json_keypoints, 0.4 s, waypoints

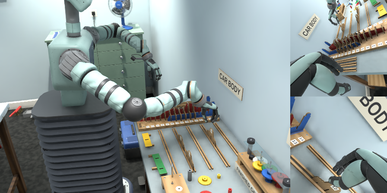R 617 -226 78, 3 0 -100, 100 9 3, 13, tips 13 26 104, 17 52 106, 4 52 106. L 407 192 137, 0 0 -100, -70 71 0, 30, tips 12 -18 105, 18 -60 106, 4 -61 105. Base. Camera 265 -1310 751, 5 90 -43, 100 -8 -5
{"right": {"points": [613.5, -226.1, 198.2, 600.6, -227.2, 77.8, 633.7, -224.4, 78.8], "thumb": [12.7, 26.0, 104.5], "index": [17.4, 51.5, 105.6], "middle": [3.7, 52.2, 105.8]}, "left": {"points": [407.5, 192.3, 257.0, 390.0, 209.9, 137.0, 425.0, 174.5, 137.0], "thumb": [12.5, -18.0, 104.8], "index": [17.9, -60.2, 106.0], "middle": [3.6, -60.5, 105.5]}, "base": [0.0, 0.0, 0.000]}

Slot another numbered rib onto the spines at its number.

{"right": {"points": [615.7, -256.7, 190.4, 602.8, -257.8, 69.9, 636.3, -255.0, 71.0], "thumb": [12.6, 26.8, 103.7], "index": [17.3, 51.6, 105.6]}, "left": {"points": [407.7, 192.8, 256.7, 390.1, 210.6, 136.7, 425.3, 175.0, 136.7], "thumb": [12.2, -18.1, 104.8], "index": [17.9, -60.3, 106.0], "middle": [3.9, -60.9, 105.4]}, "base": [0.1, 0.5, 0.000]}
